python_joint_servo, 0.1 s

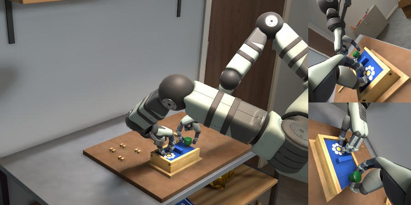R joints 132 8 39 120 34 19 -2, 479 -54 88, 0 0 -100, 97 23 0, 31, tips 13 17 104, 20 61 105, 6 61 106, -8 36 47. L joints 113 16 24 80 -28 -45 -85, 508 44 77, -4 -20 -98, 19 96 -21, 14, tips 13 -26 104, 20 -53 105, 6 -52 105, -8 -34 55. Torso joints 734. Base. Camera -125 1116 771, 50 -78 -38, -83 -56 4
right.servo_j([2.304, 0.141, 0.686, 2.093, 0.592, 0.330, -0.029])
right.gripper.move(0.031)
right.move_thumb(0.013, 0.017, 0.104)
right.move_index(0.020, 0.061, 0.105)
right.move_middle(0.006, 0.061, 0.106)
right.move_ring(-0.008, 0.036, 0.047)
left.servo_j([1.980, 0.284, 0.411, 1.401, -0.487, -0.780, -1.477])
left.gripper.move(0.014)
left.move_thumb(0.013, -0.026, 0.104)
left.move_index(0.020, -0.053, 0.105)
left.move_middle(0.006, -0.052, 0.105)
left.move_ring(-0.008, -0.034, 0.055)
torso.move(0.734)
base.move(0.000, 0.000, 0.000)

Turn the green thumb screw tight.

right.servo_j([2.307, 0.279, 0.545, 2.050, 0.205, 0.182, -0.667])
right.gripper.move(0.032)
right.move_middle(0.005, 0.061, 0.105)
right.move_ring(-0.008, 0.035, 0.051)
left.servo_j([1.972, 0.283, 0.411, 1.395, -0.487, -0.781, -1.478])
left.gripper.move(0.017)
left.move_thumb(0.012, -0.023, 0.105)
left.move_index(0.020, -0.053, 0.106)
left.move_middle(0.006, -0.052, 0.106)
